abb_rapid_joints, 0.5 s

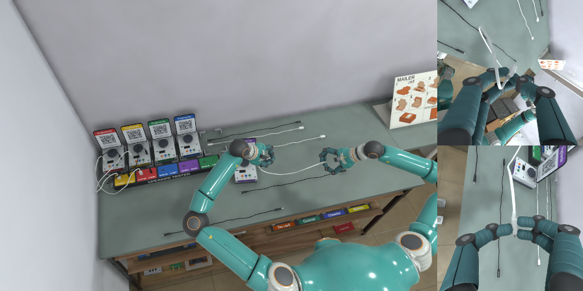R joints 84 81 -52 116 -81 57 -138, 515 -150 228, 34 54 -77, 89 9 45, 5, tips 0 -5 128, 12 18 129, -12 17 129. L joints 98 70 -50 96 -64 70 2, 538 99 330, 19 -66 -72, 58 -52 62, 0, tips 0 6 145, 12 -10 146, -12 3 142. Torso joints 439. Base. Camera -117 456 1388, 58 -12 -80, -22 -98 -1
T_ROB_R: MoveAbsJ [84.5,80.9,-51.6,115.5,-80.6,57.1,-137.6], vmax, fine, tool0;
T_ROB_R: g_MoveTo 5.0;
T_ROB_R: Set_thumb [0.0,-4.6,127.7];
T_ROB_R: Set_index [11.5,17.8,129.3];
T_ROB_R: Set_middle [-11.5,17.2,129.4];
T_ROB_L: MoveAbsJ [98.0,69.9,-50.0,96.3,-64.2,69.8,2.1], vmax, fine, tool0;
T_ROB_L: g_MoveTo 0.0;
T_ROB_L: Set_thumb [0.0,6.3,144.9];
T_ROB_L: Set_index [11.5,-9.7,146.0];
T_ROB_L: Set_middle [-11.5,2.6,142.5];
Set_torso [439.0];
Set_base [0.0,0.0,0.0];

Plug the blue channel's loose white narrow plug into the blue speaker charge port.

T_ROB_R: MoveAbsJ [81.9,83.2,-46.4,122.1,-82.1,45.7,-135.7], vmax, fine, tool0;
T_ROB_R: g_MoveTo 1.2;
T_ROB_R: Set_thumb [0.0,-2.6,126.6];
T_ROB_R: Set_index [11.5,15.9,128.5];
T_ROB_R: Set_middle [-11.5,15.6,128.9];
T_ROB_L: MoveAbsJ [93.7,75.2,-43.6,92.4,-60.2,76.8,-26.0], vmax, fine, tool0;
T_ROB_L: Set_thumb [0.0,-16.1,132.4];
T_ROB_L: Set_index [11.5,21.0,127.0];
T_ROB_L: Set_middle [-11.5,15.9,133.9];
Set_base [0.0,0.1,0.0];
